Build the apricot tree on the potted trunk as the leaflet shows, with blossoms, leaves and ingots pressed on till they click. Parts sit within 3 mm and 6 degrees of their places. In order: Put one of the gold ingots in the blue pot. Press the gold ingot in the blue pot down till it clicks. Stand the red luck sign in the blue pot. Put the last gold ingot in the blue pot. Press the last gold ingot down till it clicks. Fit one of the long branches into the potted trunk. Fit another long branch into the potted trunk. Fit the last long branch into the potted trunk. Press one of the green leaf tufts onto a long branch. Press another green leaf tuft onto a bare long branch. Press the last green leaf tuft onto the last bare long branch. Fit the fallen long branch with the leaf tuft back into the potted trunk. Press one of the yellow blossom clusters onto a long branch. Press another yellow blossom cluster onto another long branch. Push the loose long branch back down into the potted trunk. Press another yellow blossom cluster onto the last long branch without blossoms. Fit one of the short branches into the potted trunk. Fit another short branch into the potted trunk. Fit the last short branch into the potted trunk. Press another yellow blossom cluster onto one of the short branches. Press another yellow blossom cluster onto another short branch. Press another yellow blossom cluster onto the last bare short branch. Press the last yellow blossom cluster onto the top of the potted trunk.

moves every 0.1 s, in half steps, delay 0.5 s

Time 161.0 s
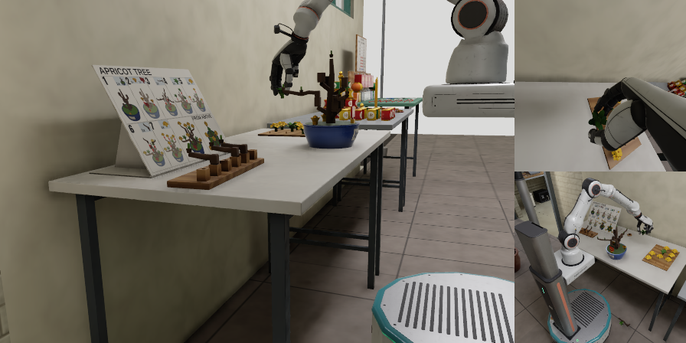C511 R523503674494600498459500591044t521534677i533599678m508598678r486561580l469559573e613386591

R531460412
R527466425
R517476449
R509488472
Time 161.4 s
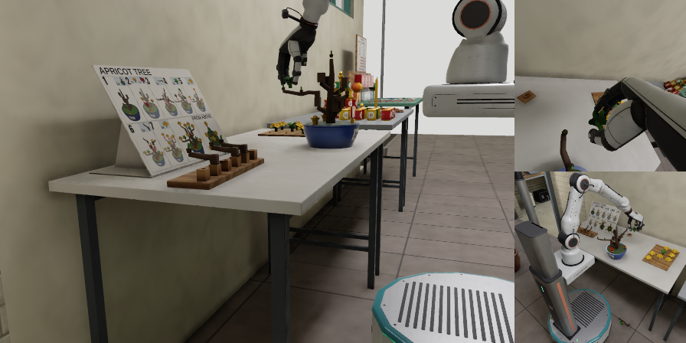C511 R530494654495600498459500591044t521533677i533599678m508598678r486561580l469559573e625377577

R503496489
R501500497496500497500
hold
hold
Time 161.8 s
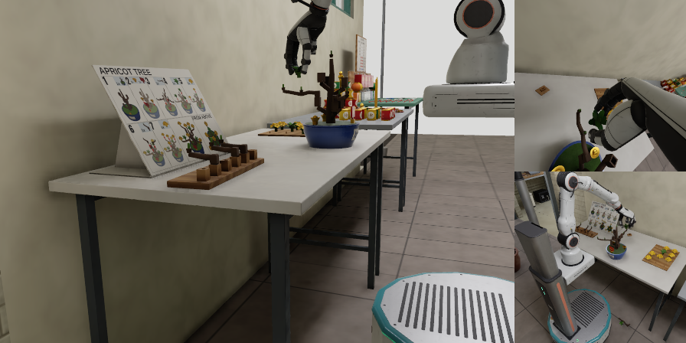C511 R535486638495600498459500591044t521533677i533599678m508598678r486561580l469559573e636373568

R503510498
R503524498499500503500
R504530495
R504528495499498503500
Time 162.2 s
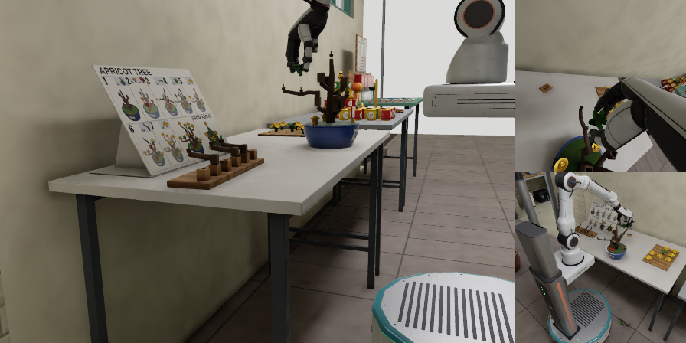C511 R535486637496600496459502591044t521533677i533599678m508598678r486561580l469559573e636373568

R503520496
R502514499501500502500
R503512501
R503514501
